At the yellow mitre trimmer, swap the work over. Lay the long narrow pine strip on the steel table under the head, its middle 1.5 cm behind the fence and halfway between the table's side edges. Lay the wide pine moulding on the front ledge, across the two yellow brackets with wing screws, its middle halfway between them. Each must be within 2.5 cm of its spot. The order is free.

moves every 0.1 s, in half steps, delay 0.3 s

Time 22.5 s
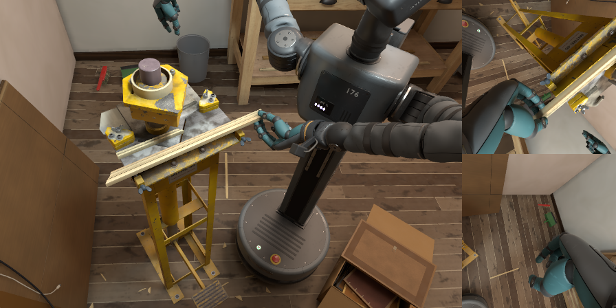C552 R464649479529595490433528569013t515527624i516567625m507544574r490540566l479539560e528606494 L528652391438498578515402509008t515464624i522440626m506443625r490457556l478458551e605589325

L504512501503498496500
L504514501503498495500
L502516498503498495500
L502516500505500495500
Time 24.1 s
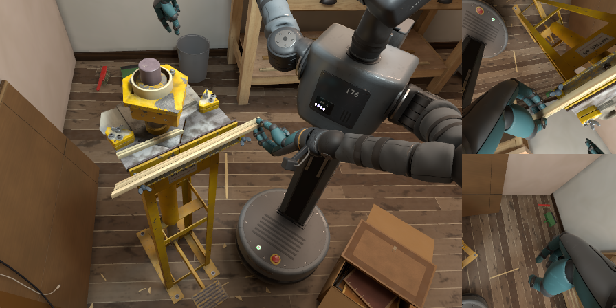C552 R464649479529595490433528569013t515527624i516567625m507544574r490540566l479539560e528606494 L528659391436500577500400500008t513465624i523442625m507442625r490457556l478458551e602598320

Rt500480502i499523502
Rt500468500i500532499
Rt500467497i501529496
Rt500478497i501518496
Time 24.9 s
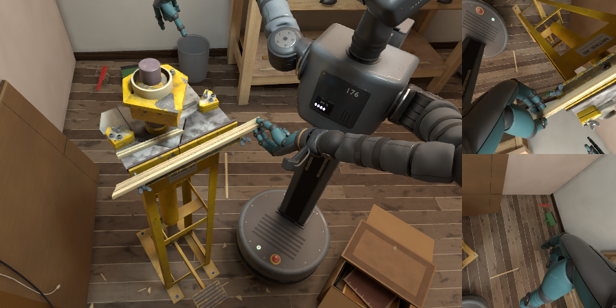C552 R464649479529595490433528569071t515488623i515606623m507544574r490540566l479539560e528606494 L528659391436500577500400500008t513464624i523442625m506442625r490457556l478458551e603598320

R503514507500496502500t500514501 Lt500498500i500501500m500501500
R501528515499492504500t500515500i500489501 Lt500501500i500499500m500499500
R502546523499490506500t500512495i500490494 Lt500501500i500499500m500499500
R502560531498486508500t500511488i500488488 Lt500501499i500498499m500498499
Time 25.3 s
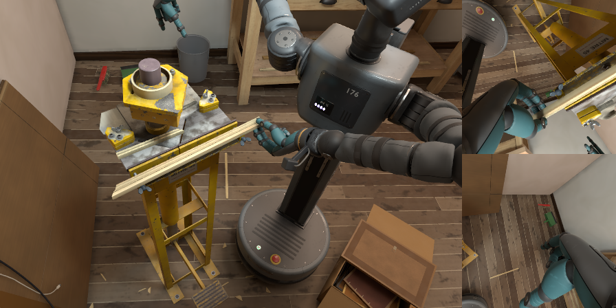C552 R464651479529595491432527568060t515495624i515596626m507544574r490540566l479539560e529607494 L528659391436500577500400500009t513465624i523441626m506441626r490457556l478458551e602598320

R501570535500484508500t501511484i501488483 Lt500502500i500497500m500497500
R501576537500484508500t501509486i501490487 Lt500508500i500492500m500492500r500502502l500501502
R501576537500482508500t501511492i501490493 L502500500t501509500i500492500m500492500r500501504l500501503
R500576539500482508500t501511497i501489498 L505500497r500503505l501502506
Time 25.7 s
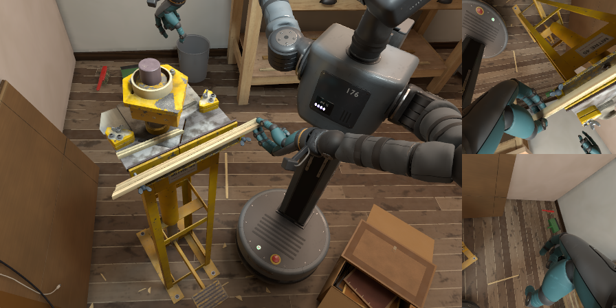C552 R463664486525596493424524560036t516512614i516581614m507544574r490540566l479539560e534613497 L528659391437500577500400500013t513467624i523439625m506439625r490457556l478458551e602598320

R500576539500484510500t500503499i500499499e523546509 L513500488r500501506l500500504
R501576537500484510500t500505499i500497499m500500499r500500499l500500499 L523500476t501501500l500500502
R503576537500482508500t500498500i500497500m499500500r500500501l501500500 L535498460r500500504l500500502
R502576539500482508500t500501500l501500500 L541488447
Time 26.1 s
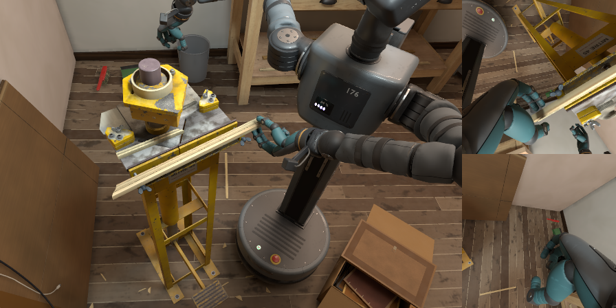C552 R462681494520598495415520550019t517523606i517570607m507544574r490540566l479539560e539621499 L529659390436500577500400500029t514476624i523431625m506431625r490460561l478460556e604599319

R501576537498482510500t500502501m500500501r500500501e504528501 L541468437r500500502
R501576537498482510500t500504499i500497499m501500500r500500499l500500499e492508500 L540454433l500500502
R500576539500484508500t501500500i500500501r500501500l499500500e478496500 L540450433r500500501
R498574538500484508500t500501500i500498500e465496499 L537452436
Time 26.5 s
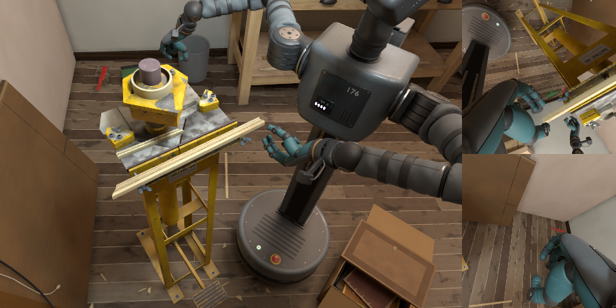C552 R462699502515599497408515537017t517524606i517568607m506543574r490540566l479539560e542629500 L537656379436500577500400500030t515476624i523431625m506431625r490460565l478460558e623608313

R499568535500484508500t501500501i500501501e468514498 L534456442l501501501
R498556530500488508500t500501500m499500501e484534497 L528462453
R500540520501490506500i500501500r500499500l501500500 L521472466
R502524513501494504500 L513482478
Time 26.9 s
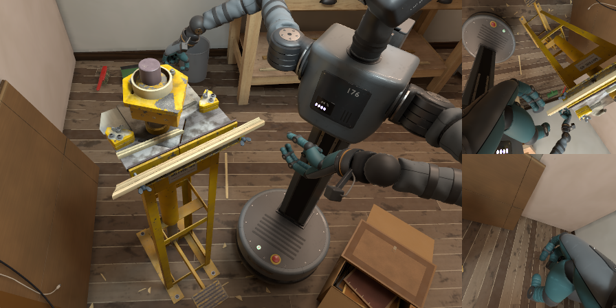C552 R461715511510599498404510525014t517526606i517566608m507543574r490541566l478539560e536630499 L545646365436500577500400500030t515476624i523431625m506431625r490460566l478460559e642614316

R503512507 L506492489
hold
hold
hold
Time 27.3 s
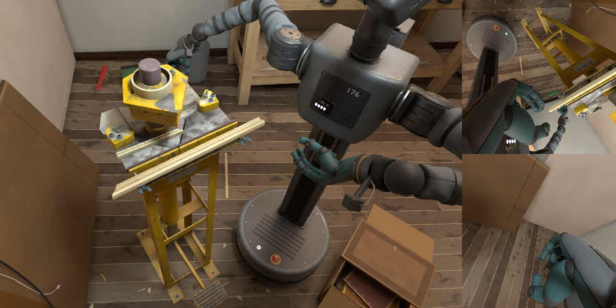C552 R461722514507600498402507520014t517526606i517567608m506543575r490540566l479539560e536636499 L548642360436500577500400500030t515476624i523431625m506431625r490460566l479461560e646614317

hold
R500498498
hold
hold
hold
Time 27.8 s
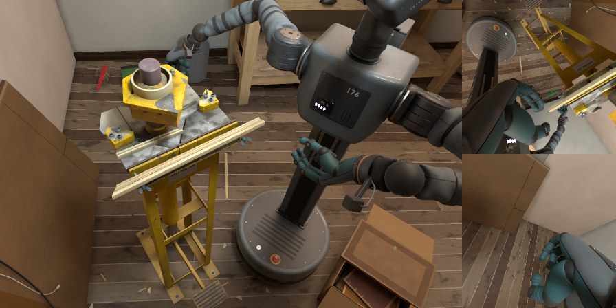C552 R461722514507600498402507521014t517526606i517567608m506543575r490540566l479539560e536636499 L548642360436500577500400500030t515476624i523431625m506431625r490460566l479461560e646614317

R500498500500498500500
R500496502504496501500
R497492505510490500500
R494488509519480498500
R491484513527472497500
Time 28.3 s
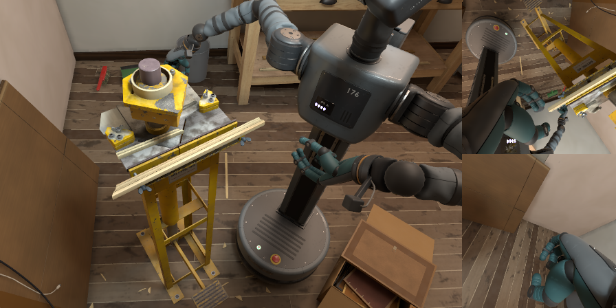C552 R461722514507600499402507520014t517526606i517567608m506543575r490540566l479539560e536636499 L548642360436500577500400500030t515476624i523431625m506431625r490460566l479461560e646614317

R487480514533464497500e474470499
R483476515540456496500e470462496
R477474512544448493500e467466493
R474472509549442491500e463464490
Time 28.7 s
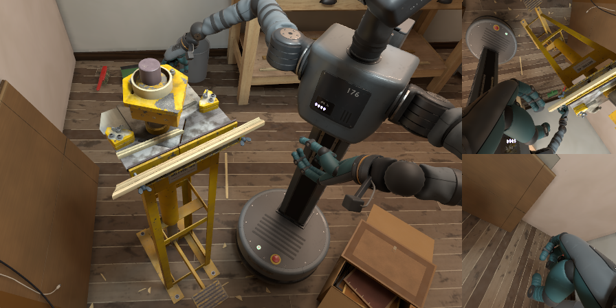C552 R459719517507598517400506504014t517526606i517567608m506543575r490540566l479539560e532631498 L548642360436500577500400500030t515476624i523431625m506431625r490460566l479461560e646615317

R471474504551438492500e458458485
R470476498549432490500e453462482
R471482490547428487500e451464478
R475492481546424485500e446468473
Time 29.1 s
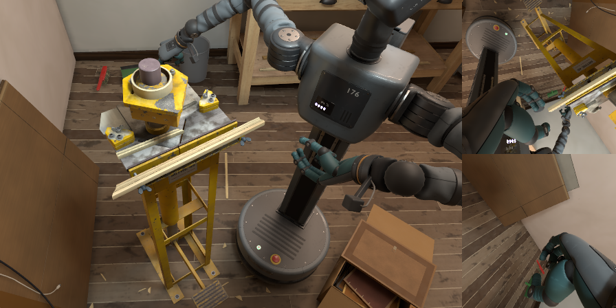C552 R453713521498586551407517467014t517526606i517567608m506543575r490540566l479539560e524623496 L548642360436500577500400500030t515476624i523431625m506431625r490460566l479461560e646614317

R484506470543422478500
R495520462540418473500
R511536455537416471500
R531550455530416465500
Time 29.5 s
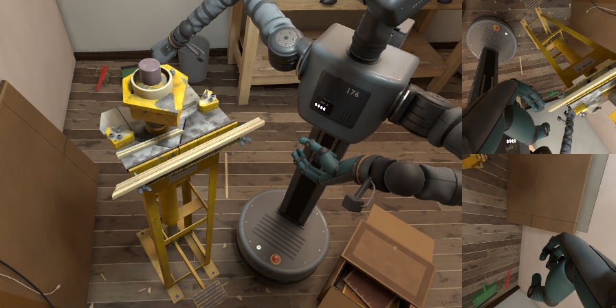C552 R445709518471565570440545433014t517526606i517567608m506543575r490540566l479539560e512615490 L548642360436500577500400500030t515476624i523431625m506431625r490460566l479461560e646614317

R553558458524416460500
R575564464519418455500
R594566470514424452500
R610564479508430449500
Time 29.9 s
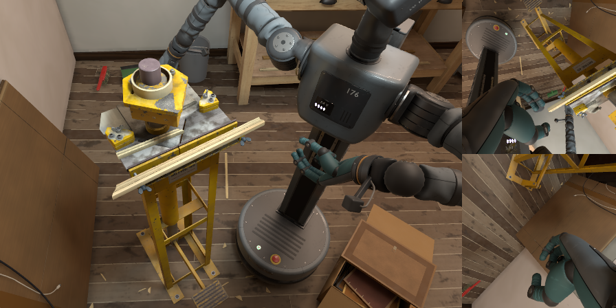C552 R448718508443559557502571429014t517526606i517567608m506543575r490540566l479539560e502615483 L548642360436500577500400500030t515476624i523431625m506431625r490460566l479461560e646614317

R622556490502436447500
R631546500499442447500
R633532507496450448500
R631520510496456450500
